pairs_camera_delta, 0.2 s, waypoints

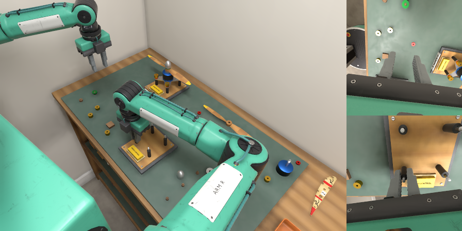R -136 80 872, -2 67 74, 78 47 -41, 11. L -279 -190 910, -1 67 74, 73 -50 46, 35. Base. Camera 769, 1 -67 -74

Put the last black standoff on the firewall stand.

R: position x=+0 y=+4 z=+5 grip=-11 | L: position x=+0 y=+0 z=+0 | base forward=+0 left=+0 turn_left=+0.0
